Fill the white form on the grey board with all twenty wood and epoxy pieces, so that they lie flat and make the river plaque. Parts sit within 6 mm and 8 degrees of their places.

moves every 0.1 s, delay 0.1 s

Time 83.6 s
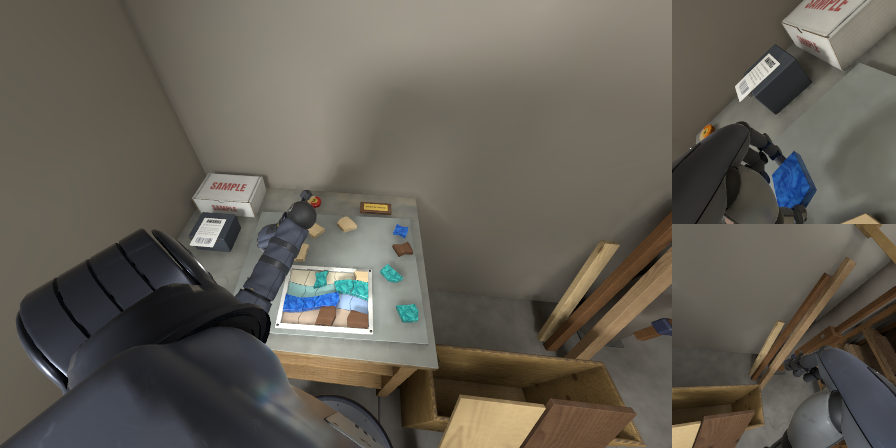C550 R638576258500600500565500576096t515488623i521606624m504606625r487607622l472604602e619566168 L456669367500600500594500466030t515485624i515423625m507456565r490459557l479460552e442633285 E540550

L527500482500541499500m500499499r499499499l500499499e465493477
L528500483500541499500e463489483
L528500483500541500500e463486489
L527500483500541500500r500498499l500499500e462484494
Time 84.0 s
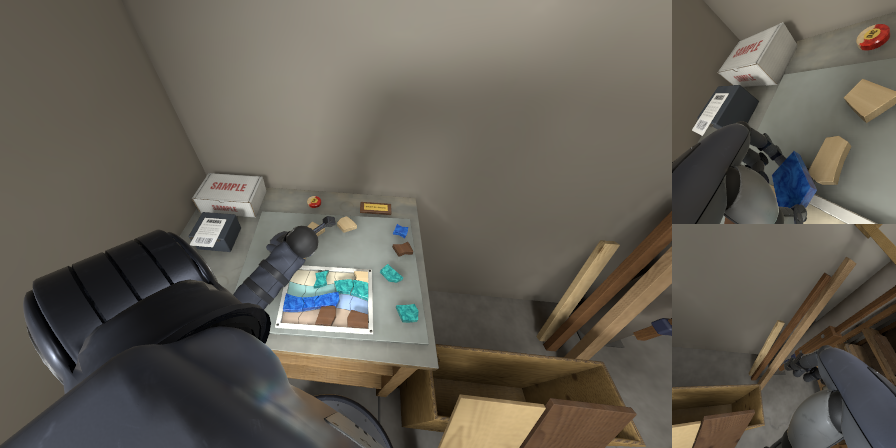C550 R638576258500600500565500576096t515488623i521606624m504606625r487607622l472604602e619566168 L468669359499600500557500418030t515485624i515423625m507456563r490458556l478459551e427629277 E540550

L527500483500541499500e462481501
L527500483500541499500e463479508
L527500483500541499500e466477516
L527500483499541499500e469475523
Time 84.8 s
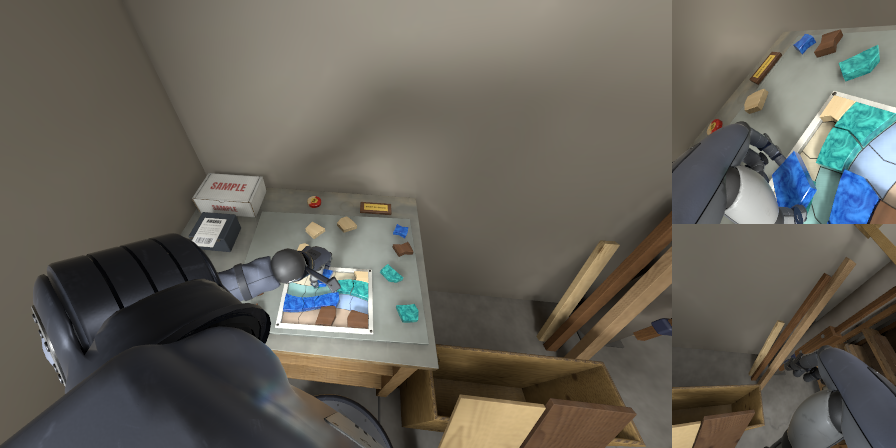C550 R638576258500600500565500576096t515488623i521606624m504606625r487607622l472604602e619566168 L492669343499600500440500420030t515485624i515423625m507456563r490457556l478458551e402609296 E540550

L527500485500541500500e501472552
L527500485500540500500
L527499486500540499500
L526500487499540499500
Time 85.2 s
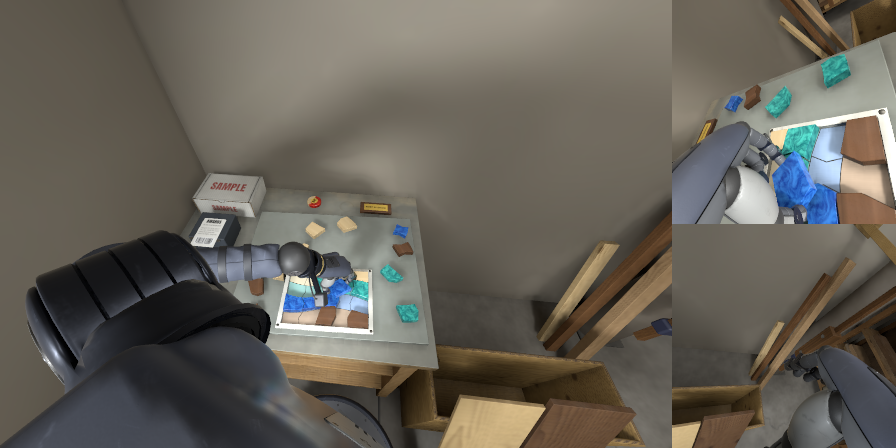C550 R638576258500600500565500576096t515488623i521606624m504606625r487607622l472604602e619566168 L504669335499600500405499469030t515485624i515423625m507456563r490457556l478458551e406599317 E540550

L525501488500539500500
L524502489500536499500e529506523
L519504491499527499500e524510513
L513505494500518500500
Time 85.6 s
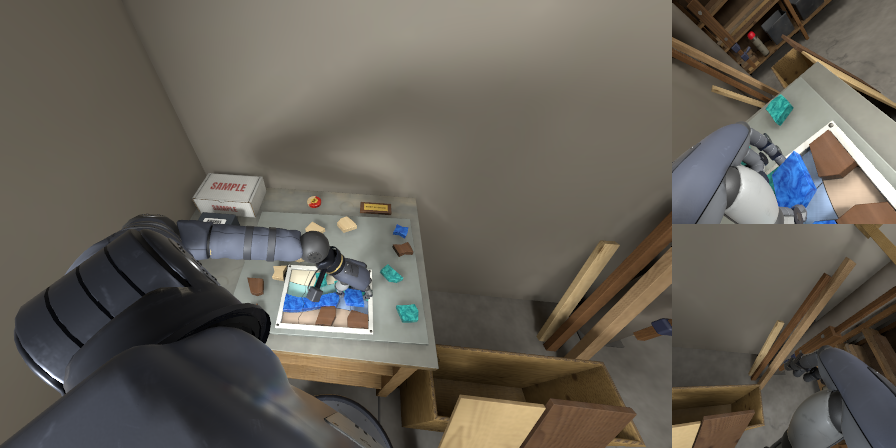C550 R638576257500600500565500576096t515488623i521606624m504606625r487607622l472604602e619566168 L514670328500600500403500524030t515485624i515423625m507456563r490457556l478458551e417600327 E540550

L506503497500509500500
hold
hold
hold
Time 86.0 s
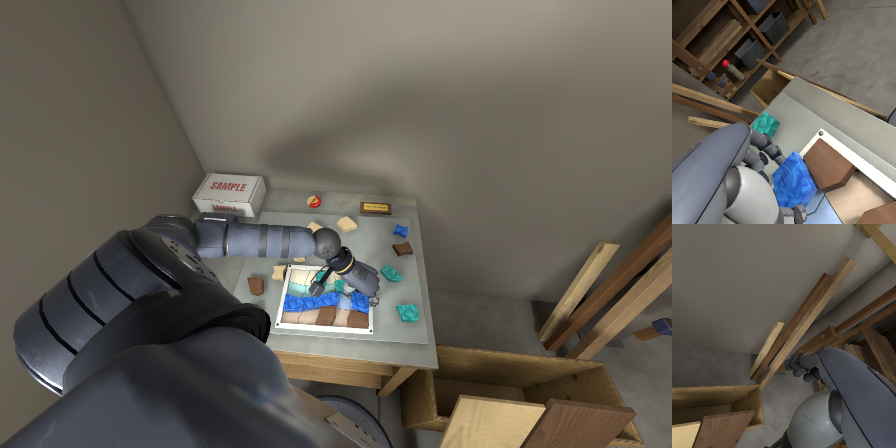C550 R638576258500600500565500576096t515488623i521606624m504606625r487607622l472604602e619566168 L516671327500600500406500535030t515485624i515423625m507456563r490457556l478458551e419601328 E540550

L500500501
hold
hold
L500500501
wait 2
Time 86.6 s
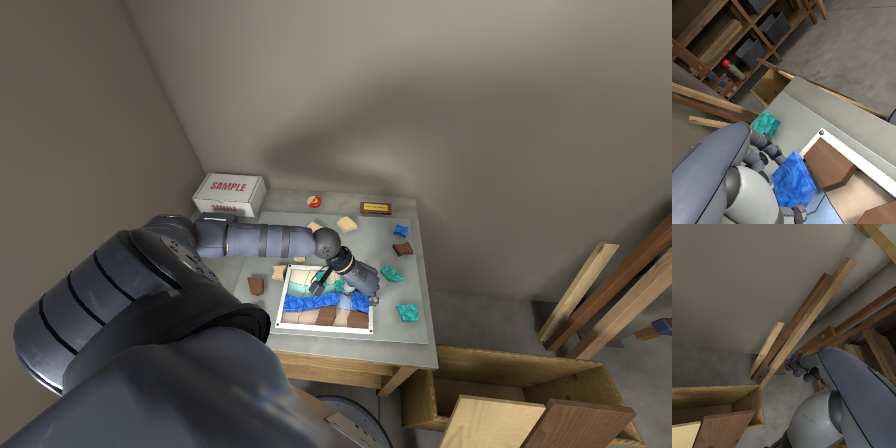C550 R638576258500600500565500576096t515488623i521606624m504606625r487607622l472604602e619566168 L516671328500600500406500535030t515485624i515423625m507456563r490457556l478458551e420601328 E540550

hold
L500501500
L500502500500499500500
L500503500500498500500
L500504500
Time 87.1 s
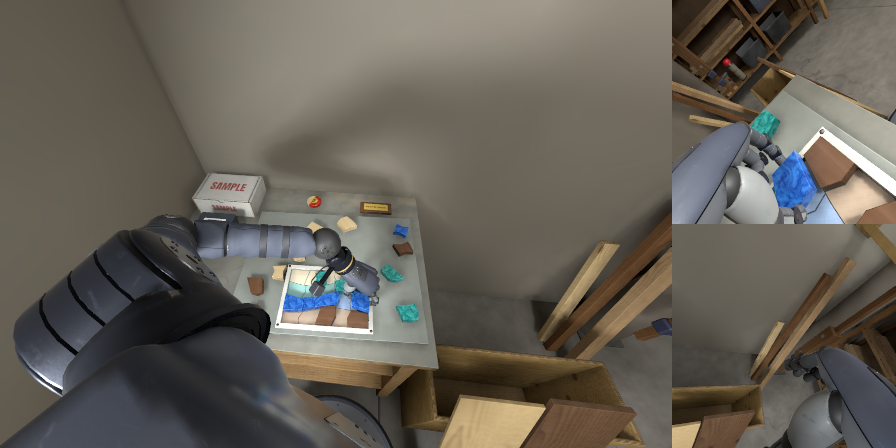C550 R638576258500600500565500576096t515488623i521606624m504606625r487607622l472604602e619566168 L516672328500600500406500534030t515485624i515423625m507456563r490457556l478458551e420601328 E540550

L500504500
L500505500
L500505500
L500505500
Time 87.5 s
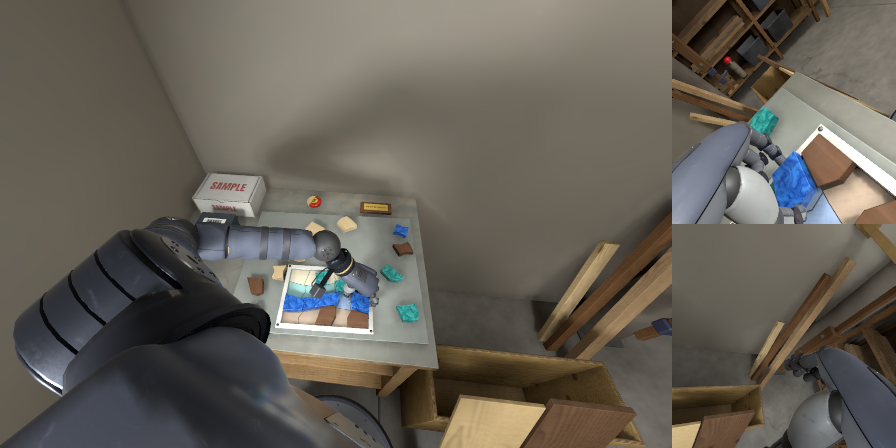C550 R638576258500600500565500576096t515488623i521606624m504606625r487607622l472604602e619566168 L516674328500600500406500533030t515485624i515423625m507456563r490457556l478458551e420602327 E540550

L500505500
L500505500
L500503500
L500501500
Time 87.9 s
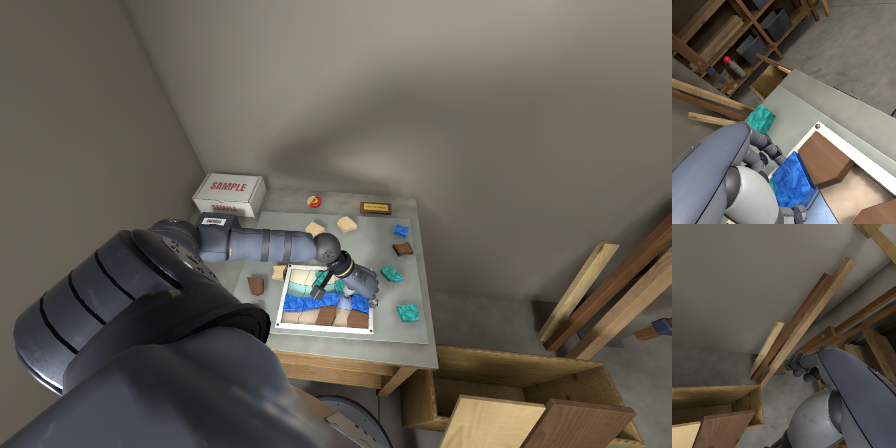C550 R638576258500600500565500576096t515488623i521606624m504606625r487607622l472604602e619566168 L516676328500600500406500533030t515485624i515423625m507456563r490457556l478458551e420603327 E540550

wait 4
L500500499
hold
L500501499500501500500
hold
L500500500
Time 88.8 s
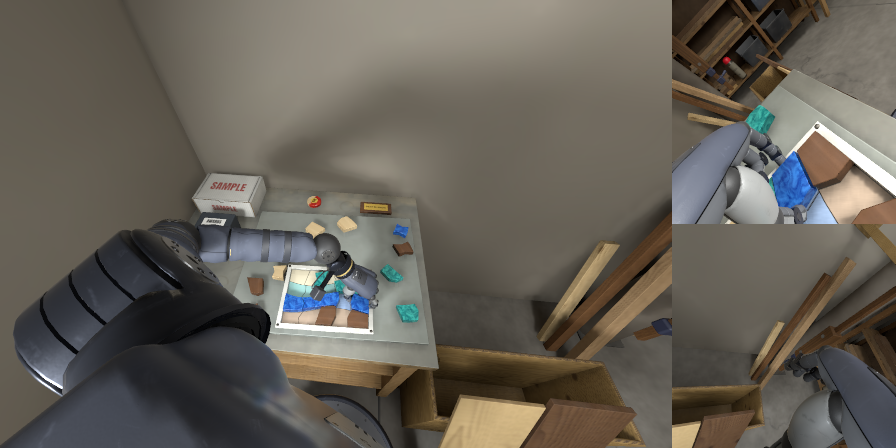C550 R638576258500600500565500576096t515488623i521606624m504606625r487607622l472604602e619566168 L516676327500600500406500534030t515485624i515423625m507456563r490457556l478458551e421603327 E540550

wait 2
Lt502484497i502516497
L500500501500501500500t500495500i500505500
Lt500501500i500499500
Lt500502500i500498500
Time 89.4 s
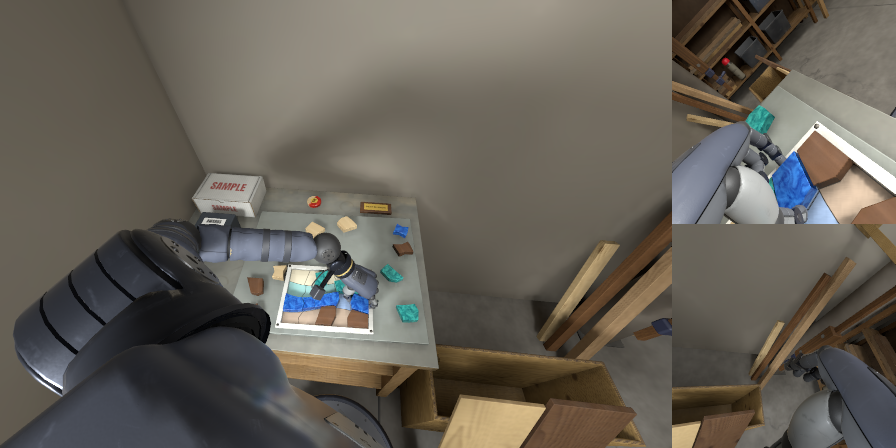C550 R638576258500600500565500576096t515488623i521606624m504606625r487607622l472604602e619566168 L516676328500600500406500535032t515486625i515423626m507456563r490457556l478458551e421603327 E540550

Lt500502500i500497500
Lt500503500i500496500
Lt500503500i500496500
Lt500502500i500497500
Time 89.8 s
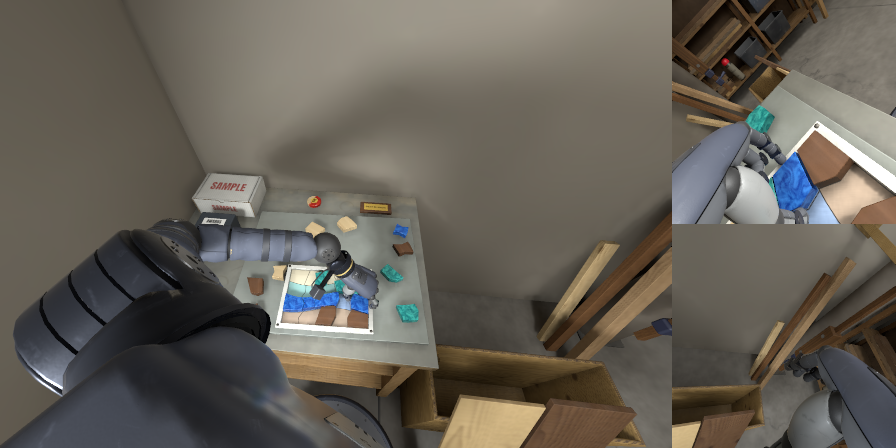C550 R638576258500600500565500576096t515488623i521606624m504606625r487607622l472604602e619566168 L516676328500600500406500535038t515490625i515418625m507456563r490457556l478458551e421603327 E540550

L500499500i500499500
L500493500m500500501
L501486501500499500500t500502500i500497500m500501505r500501502l500500503
L506482507500497500500m500502507r500502506l501502505
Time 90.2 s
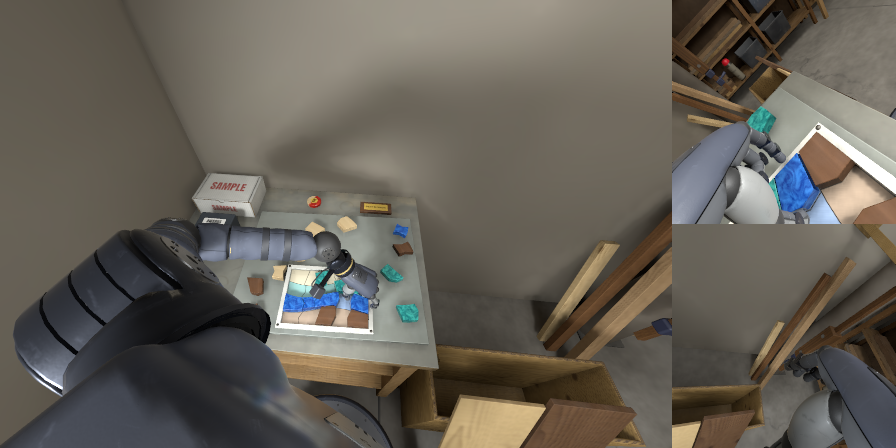C550 R638576258500600500565500576096t515488623i521606624m504606625r487607622l472604602e619566168 L516674328500600500406500535039t515491625i515417625m507456564r490457556l478458551e420602327 E540550

L513482515500494500500t500501500i500498500m500501507r500502504l501502506
L523487527500489500500m500500506r500502506
L532493539500484500500r500501505
L538498545500481500500l500500502
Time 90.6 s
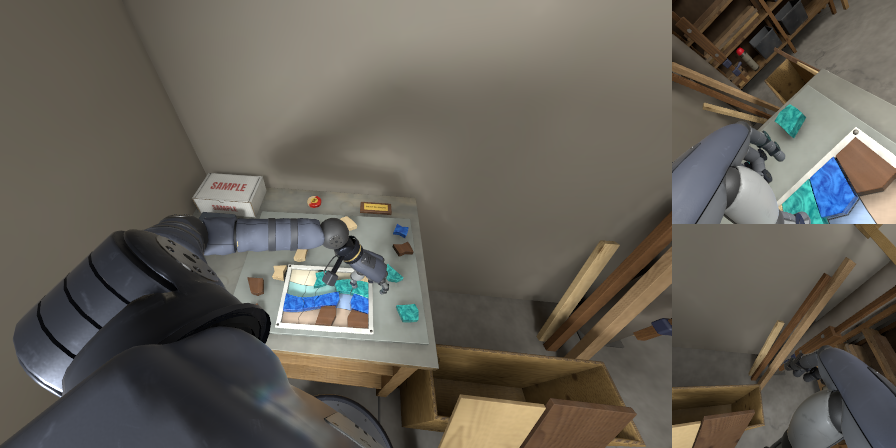C550 R638575258500600500565500576096t515488623i521606624m504606625r487607622l472604602e620566168 L524668337500600500403500522041t515492625i515415625m507457573r490460563l479460557e424602330 E540550

L540500548500480500500r500500502
L540500549501480500500
L540500548501480500500l501501501
L538501546501481500500
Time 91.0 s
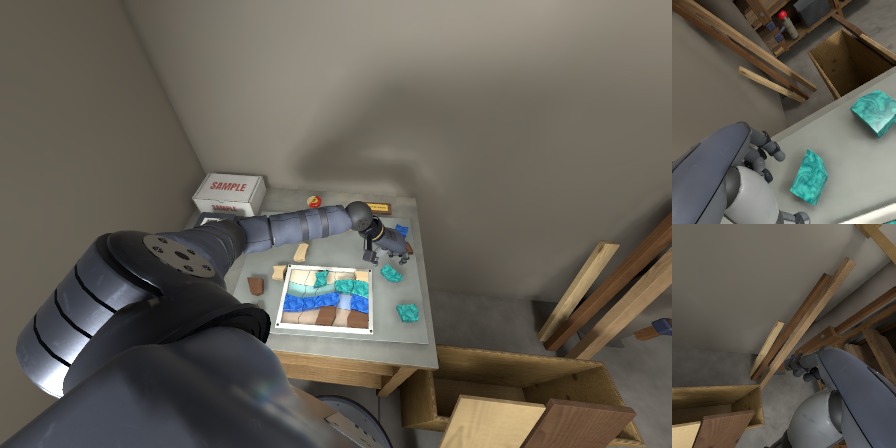C550 R638576258500600500565500576096t515488623i521606624m504606625r487607622l472604602e619566168 L543668360500600499401500489041t515492625i515415625m507457574r490460566l479460559e446610332 E540550

L535502542501482500500
L527503532501486500500
L517504521501491500500
L507503511
